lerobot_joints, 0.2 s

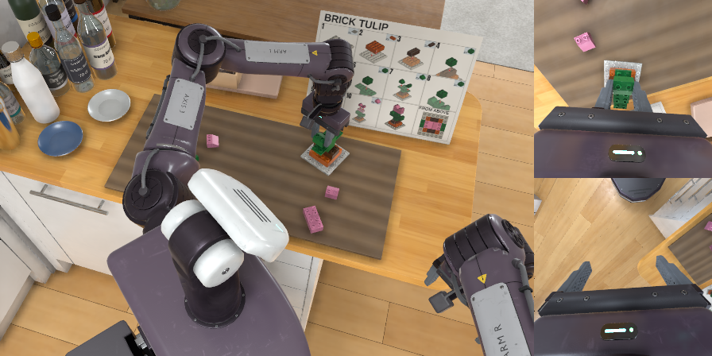R joints -23 146 46 119 -67 45 163, 408 -175 323, 0 0 -100, 0 100 0, 110. L joints 109 49 -122 81 -75 15 136, 541 347 126, -1 0 -100, -26 97 0, 31. Torso joints 830. Base. Camera -20 -232 1176, 30 45 -84, 83 -56 0
{"right_j1.pos": -23.1, "right_j2.pos": 145.7, "right_j3.pos": 46.1, "right_j4.pos": 118.8, "right_j5.pos": -66.6, "right_j6.pos": 45.5, "right_j7.pos": 162.9, "right_grip.pos": 100, "left_j1.pos": 108.8, "left_j2.pos": 48.6, "left_j3.pos": -121.9, "left_j4.pos": 81.4, "left_j5.pos": -74.6, "left_j6.pos": 14.8, "left_j7.pos": 136.2, "left_grip.pos": 28, "t1.pos": 829.9, "forward.pos": 0.0, "left.pos": 0.0, "turn_left.pos": 0.0}

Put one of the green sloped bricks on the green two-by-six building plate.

{"right_j1.pos": -23.1, "right_j2.pos": 145.7, "right_j3.pos": 46.1, "right_j4.pos": 118.8, "right_j5.pos": -66.6, "right_j6.pos": 45.5, "right_j7.pos": 162.9, "right_grip.pos": 100, "left_j1.pos": 108.1, "left_j2.pos": 49.1, "left_j3.pos": -121.8, "left_j4.pos": 82.2, "left_j5.pos": -73.7, "left_j6.pos": 13.7, "left_j7.pos": 137.3, "left_grip.pos": 18, "t1.pos": 829.9, "forward.pos": 0.0, "left.pos": 0.0, "turn_left.pos": 0.0}
